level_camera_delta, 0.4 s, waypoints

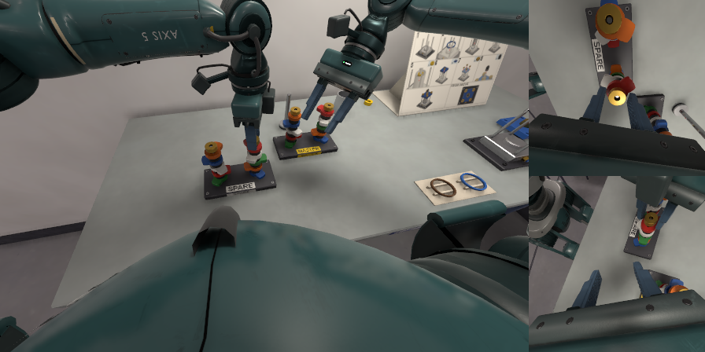R 116 233 322, -44 82 -38, -66 0 75, 54. L -25 278 317, 1 100 1, 12 -1 99, 37. Base. Head -11 53. Camera 427, 0 80 60, 100 0 0

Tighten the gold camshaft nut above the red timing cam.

R500500500500500500500 L500500500500476500463 B500500500 E500499
